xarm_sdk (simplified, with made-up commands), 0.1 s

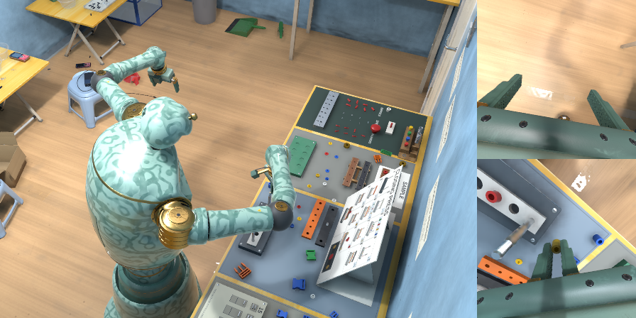R 523 -14 67, 1 -1 -100, -10 99 -1, 15. L 290 734 97, 17 19 -97, 73 -68 0, 110. Base. Camera -25 -1032 1479, 25 64 -73, 93 -35 1
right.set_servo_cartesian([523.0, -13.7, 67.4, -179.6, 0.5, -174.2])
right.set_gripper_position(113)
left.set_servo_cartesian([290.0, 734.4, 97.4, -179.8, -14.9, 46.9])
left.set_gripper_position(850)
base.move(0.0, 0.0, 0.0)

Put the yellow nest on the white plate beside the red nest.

right.set_servo_cartesian([535.2, -55.0, 86.9, -179.6, 0.5, -172.7])
right.set_gripper_position(0)
left.set_servo_cartesian([290.1, 734.0, 97.7, -179.8, -14.9, 46.8])
base.move(0.0, 0.1, 0.0)
